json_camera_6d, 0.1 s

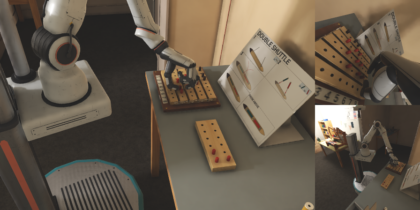R 108 -63 1261, 6 96 27, 100 -5 -3, 11, tips 25 42 156, 25 89 156, 9 61 105, -14 57 93, -30 56 84. Camera 834, 2 -76 -66
{"arm": {"position": [0.108, -0.063, 1.261], "rotation": [0.015, -0.270, 0.963, 0.998, -0.052, -0.030], "gripper": 0.011, "thumb": [0.025, 0.042, 0.156], "index": [0.025, 0.089, 0.156], "middle": [0.009, 0.061, 0.105], "ring": [-0.014, 0.057, 0.093], "little": [-0.030, 0.056, 0.084]}}

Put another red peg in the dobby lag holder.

{"arm": {"position": [0.121, -0.075, 1.229], "rotation": [0.026, -0.322, 0.947, 0.996, -0.076, -0.053], "gripper": 0.009, "thumb": [0.025, 0.044, 0.155], "index": [0.025, 0.088, 0.156], "middle": [0.009, 0.061, 0.105], "ring": [-0.014, 0.057, 0.093], "little": [-0.030, 0.056, 0.084]}}
